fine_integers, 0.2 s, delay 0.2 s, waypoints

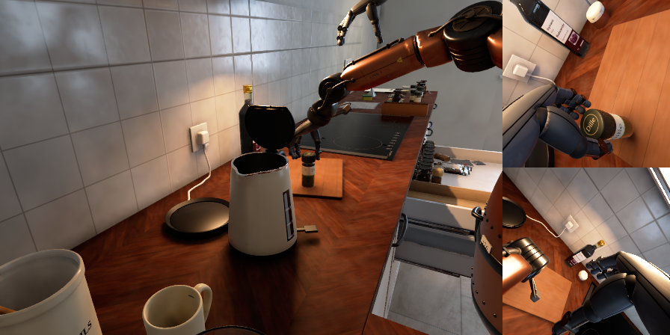R 514 -168 419, 0 0 -100, 100 0 0, 81, tips 13 -10 103, 18 89 104, 3 90 105, -11 90 102. L 625 -106 110, -11 6 -99, -97 19 12, 54, tips 13 -6 104, 18 -73 106, 3 -72 105, -11 -72 102. Camera 306 717 422, 49 -79 -37, -86 -52 -5
51428,-16805,41949,-22216,-22207,5,8060,1251,-1033,10330,1776,8897,10428,330,8961,10529,-1056,8988,10219,62542,-10567,11044,19577,-23877,-1829,5434,1269,-555,10442,1816,-7279,10553,327,-7218,10486,-1060,-7183,10227

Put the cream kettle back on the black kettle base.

51427,-16827,41944,-22220,-22208,0,8060,1251,-1032,10330,1776,8897,10428,329,8961,10529,-1056,8988,10219,62541,-10573,12544,19584,-23922,-1636,5417,1274,-595,10446,1740,-7224,10570,331,-7229,10497,-1057,-7277,10226
